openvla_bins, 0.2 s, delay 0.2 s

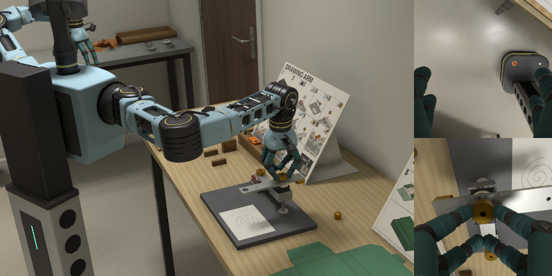R 199 89 1484, 6 87 48, -97 16 -18, 19, tips 19 -17 131, 19 18 131, -19 6 127, -19 -6 127. L -483 -296 2102, 8 91 40, 76 21 -61, 112, tips 19 66 131, 19 -66 131, -19 -66 131, -19 66 131. Base. Camera 830, -8 -91 -40

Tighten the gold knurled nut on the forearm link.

133 129 125 134 207 163 9 128 127 128 128 129 128 128 129 128 128 128 128 128 128 128 128 128 128 255 128 128 128 128 128 128 128 128 128 128 128 128 128 128 128
